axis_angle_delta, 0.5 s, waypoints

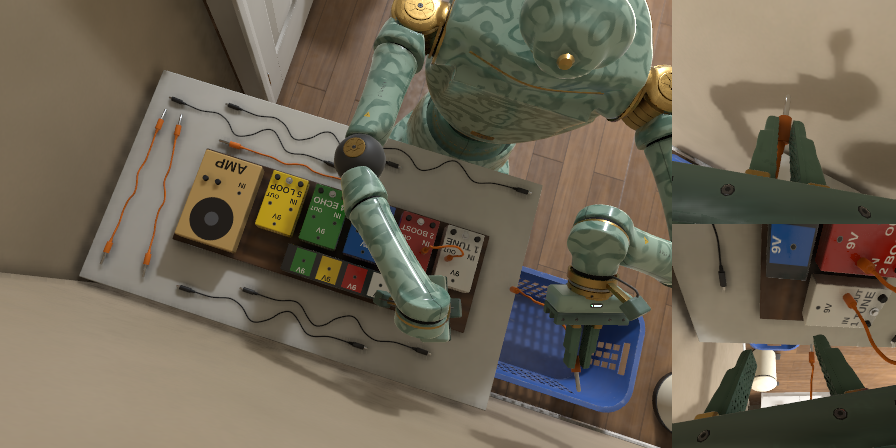R 622 -15 1001, -12 33 -94, -94 -35 -1, 58. L 638 183 1142, 84 28 -46, 32 -95 1, 12. Base. Camera 691 -209 1944, -16 -6 -98, -33 95 0

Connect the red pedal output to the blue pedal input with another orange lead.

right position: -0.2 -0.1 0.2; rotation: 0.30 -0.95 0.04 0.2
left position: -0.3 -0.1 0.2; rotation: 0.24 -0.97 -0.08 0.2; gripper: 0.0
base: -8.9 -4.5 3.7
